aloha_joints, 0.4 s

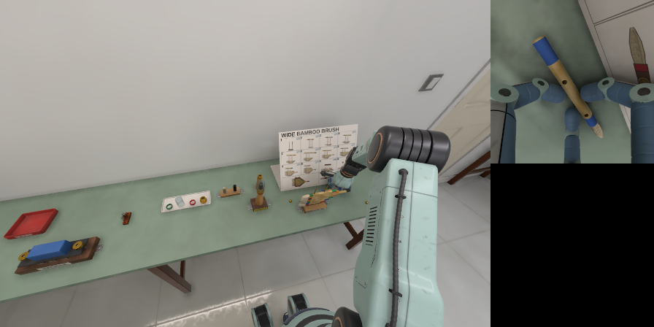R joints 38 47 82 13 40 12, 452 -368 0, 8 -1 -100, 51 -86 5, 21, tips 0 -17 132, 17 9 133, -17 10 133. Torso joints 246. Base. Camera 54 192 698, 70 -16 -70, -22 -98 0
[0.668, 0.823, 1.438, 0.228, 0.698, 0.206, 0.15, 0.000, -0.017, 0.132, 0.017, 0.009, 0.133, -0.017, 0.010, 0.133, 0.246, 0.000, 0.000, 0.000]

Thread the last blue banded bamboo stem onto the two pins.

[0.668, 0.823, 1.437, 0.228, 0.698, 0.206, 0.07, 0.000, -0.013, 0.130, 0.008, 0.005, 0.128, -0.009, 0.005, 0.128, 0.246, 0.000, 0.000, 0.000]
